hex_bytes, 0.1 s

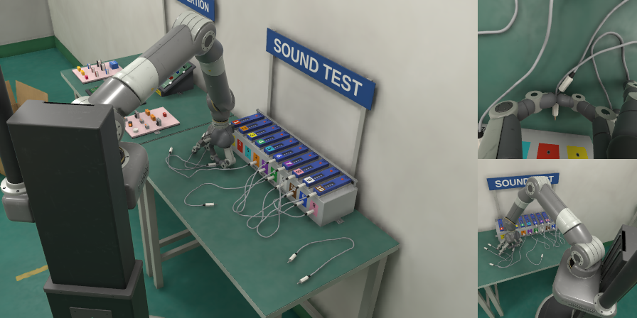R -57 1106 1579, -2 100 3, -67 -3 74, 0, tips 0 -14 157, 30 119 162, 0 8 159, -30 118 163. Base. Camera 1912, 1 57 82, 100 -1 0

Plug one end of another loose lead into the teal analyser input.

8008027CD800800800FFF8008008008007E081B8008008008007EC80A800800800
